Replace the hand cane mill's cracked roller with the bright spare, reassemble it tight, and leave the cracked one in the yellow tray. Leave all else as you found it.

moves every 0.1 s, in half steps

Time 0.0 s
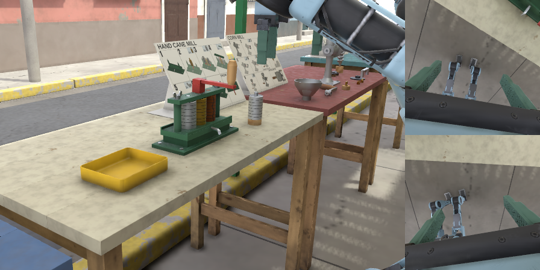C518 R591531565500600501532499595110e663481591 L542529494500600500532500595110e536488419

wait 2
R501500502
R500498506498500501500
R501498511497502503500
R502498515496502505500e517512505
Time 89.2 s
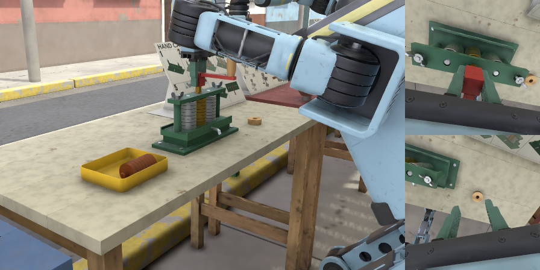C518 R534539601500600500508500600046e609490618 L501556556500600501556500583028e500508479

hold
L502506501
L502514501
L501516498
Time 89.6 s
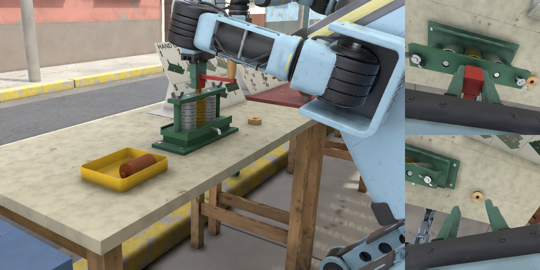C518 R534539601500600500508500600046e609490618 L501557556499600501556500583028e500509479

L501514498
L502514501
L502514501
hold
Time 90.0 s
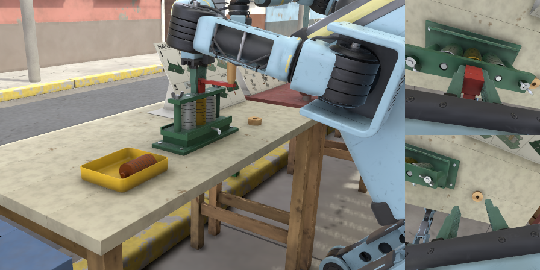C518 R534539601500600500508500600046e609490618 L501561556499600501556500583028e499510479

L501502498
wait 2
L501502498500500500522
hold
L500502500
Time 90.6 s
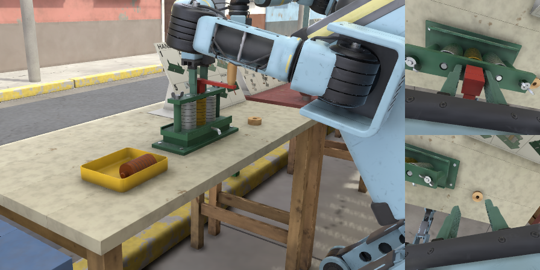C518 R534539601500600500508500600046e609491618 L502561556499600501556500583047e499510479

hold
hold
hold
L500480500
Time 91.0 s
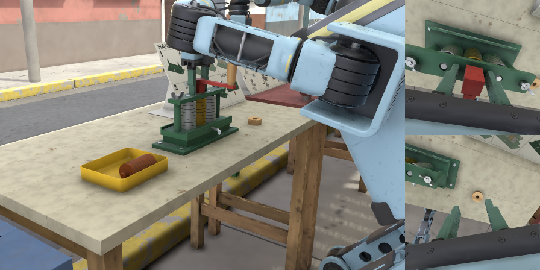C518 R534539601500600500508500600046e609490618 L501561556499600501556500583050e499511479

L498458499
L495440494
L490432485
L473434463e497460468
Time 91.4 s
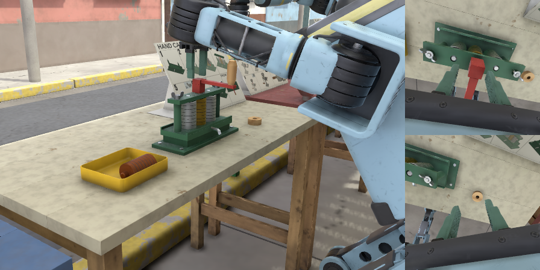C518 R534539601500600500508500600046e609490618 L500547553499600501556500583050e500505478

L461444443e488466449
L453450432e483478443
L449452431
L451454433
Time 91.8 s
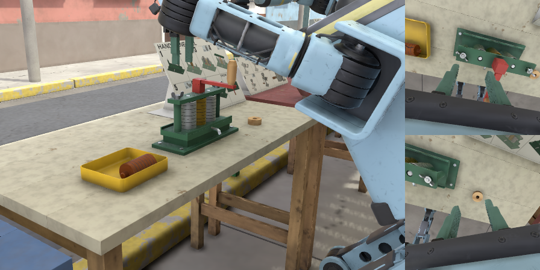C518 R534539601500600500508500600046e609491618 L489536539499600501556499583050e497499465

L456460437
L468470453
L478478469
L489490486
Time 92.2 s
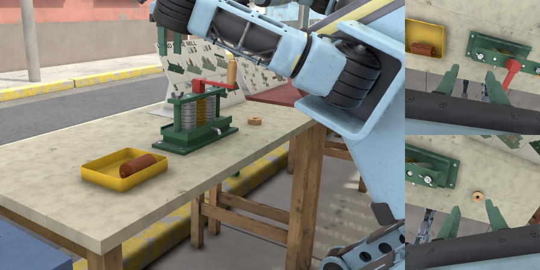C518 R534538601500600500508500600046e609491618 L483530529499600501556499583050e495497456

hold
hold
hold
hold
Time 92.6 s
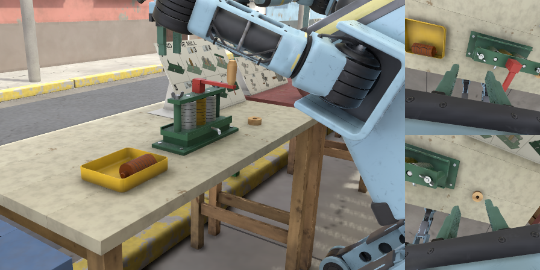C518 R534539601500600500509500600046e609491618 L483530529499600501556500583050e495497456

hold
L500500500
hold
hold
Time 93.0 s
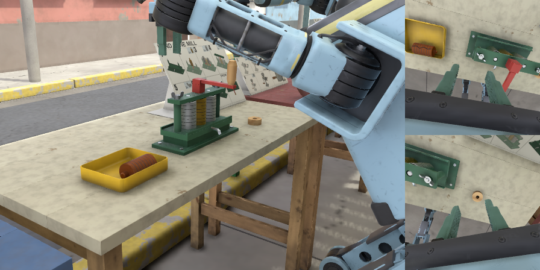C518 R534539601500600500508500600046e609490618 L483530529499600501556500583050e495497456

done
